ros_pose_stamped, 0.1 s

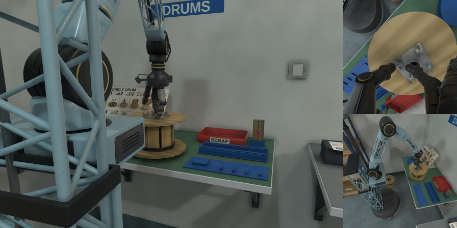R 637 20 1030, 5 5 -100, 78 63 7, 23, tips 0 -22 177, 30 122 159, 0 24 179, -30 125 157. Base. Camera -392 -371 1231, 93 30 -20, 30 -95 -1
pose: {position: {x: 0.6370, y: 0.0205, z: 1.0304}, orientation: {x: 0.431, y: 0.901, z: 0.032, w: 0.015}}
gripper: {position: 0.0229}
thumb: {thumb_x: 0.0000, thumb_y: -0.0223, thumb_z: 0.1767}
index: {index_x: 0.0303, index_y: 0.1223, index_z: 0.1592}
middle: {middle_x: 0.0000, middle_y: 0.0239, middle_z: 0.1790}
ring: {ring_x: -0.0303, ring_y: 0.1246, ring_z: 0.1567}
base: {forward: 0.0000, left: 0.0000, turn_left: 0.000}

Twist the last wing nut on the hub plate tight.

gripper: {position: 0.0096}
thumb: {thumb_x: 0.0000, thumb_y: -0.0163, thumb_z: 0.1760}
index: {index_x: 0.0303, index_y: 0.1255, index_z: 0.1560}
middle: {middle_x: 0.0000, middle_y: 0.0164, middle_z: 0.1779}
ring: {ring_x: -0.0303, ring_y: 0.1247, ring_z: 0.1566}
base: {forward: 0.0001, left: 0.0000, turn_left: 0.000}
